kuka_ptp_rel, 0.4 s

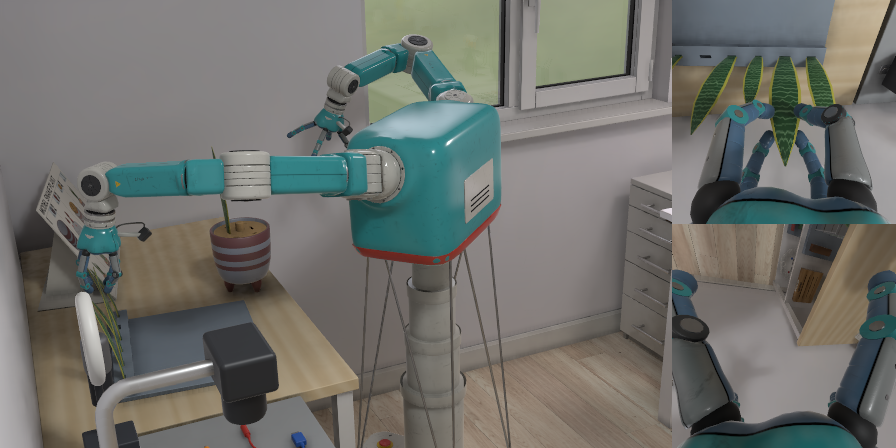R joints 102 71 -81 129 90 -73 64, 418 -195 256, 36 9 -93, 89 27 37, 126, tips 0 -94 107, 94 0 109, 0 95 109, -95 0 109. L joints 82 98 -89 68 104 -78 -13, 426 690 224, 12 11 -99, -99 1 -12, 33, tips 0 24 123, 23 0 123, 0 -23 123, -23 0 123. Torso joints 434. Base. Camera -779 1820 920, 47 -81 -35, -88 -48 -5

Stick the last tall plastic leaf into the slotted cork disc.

L: GRIP(18.0)
L: SET_thumb({thumb_x 0.0, thumb_y -10.1, thumb_z 0.7})
L: SET_index({index_x -5.9, index_y 0.0, index_z 0.1})
L: SET_middle({middle_x 0.0, middle_y 7.5, middle_z 0.1})
L: SET_ring({ring_x 7.5, ring_y 0.0, ring_z 0.1})
